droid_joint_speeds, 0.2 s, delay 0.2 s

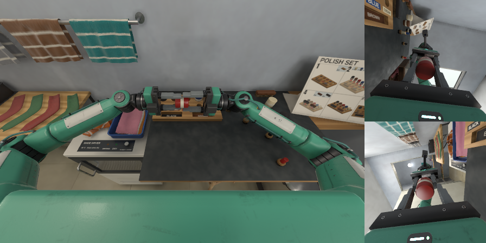R joints 46 46 -53 120 -52 33 -149, 478 -12 1067, 0 100 0, -1 0 -100, 62. L joints 52 49 -60 121 137 -29 24, 480 16 1067, 1 -100 -1, 0 -1 100, 46. Torso joints 609. Base. Head 0 52. Camera 130 0 1393, 61 0 -79, 0 -100 0

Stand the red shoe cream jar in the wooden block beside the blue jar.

[-0.10, 0.10, 0.14, 0.01, 0.11, 0.11, -0.09, 0.44, 0.00, 0.00, 0.00, 0.00, 0.00, 0.00, 0.00, 0.64, 0.000, 0.000, 0.000, 0.00, 0.00, 0.00]
